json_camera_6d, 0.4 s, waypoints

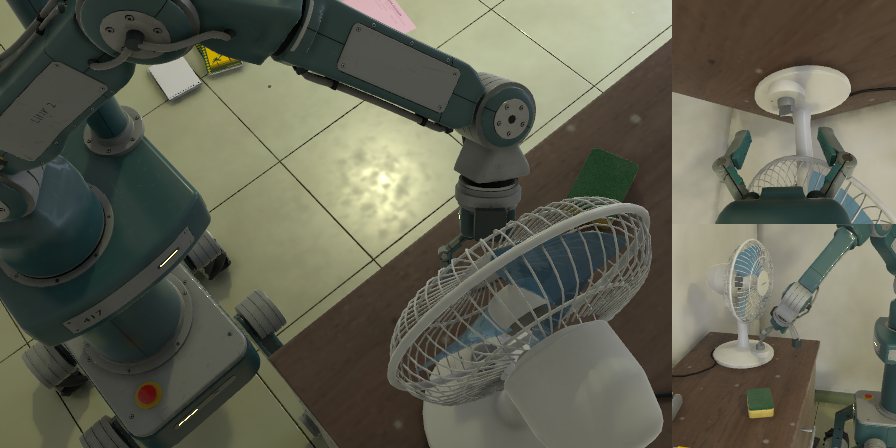R 168 68 846, 4 92 39, 100 0 -10, 70. Camera 1699, -10 -47 -88
{"arm": {"position": [0.168, 0.068, 0.846], "rotation": [0.090, -0.390, 0.916, 0.995, 0.000, -0.098], "gripper": 0.070}}

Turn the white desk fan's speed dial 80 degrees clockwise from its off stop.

{"arm": {"position": [0.144, -0.026, 0.836], "rotation": [-0.074, -0.553, 0.830, 0.986, -0.166, -0.023], "gripper": 0.070}}
